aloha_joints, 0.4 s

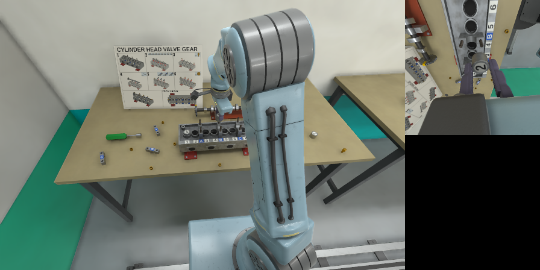R joints -26 24 -23 105 -6 63 61, 527 73 200, 0 0 -100, -98 -18 0, 27. Torso joints 488. Base. Camera 17 178 672, 64 -5 -76, -8 -100 0
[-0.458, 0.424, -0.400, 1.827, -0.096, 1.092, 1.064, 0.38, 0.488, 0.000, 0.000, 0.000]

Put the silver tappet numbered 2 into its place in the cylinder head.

[-0.602, 0.521, -0.407, 1.712, -0.055, 1.126, 1.348, 0.25, 0.488, 0.000, 0.000, 0.000]
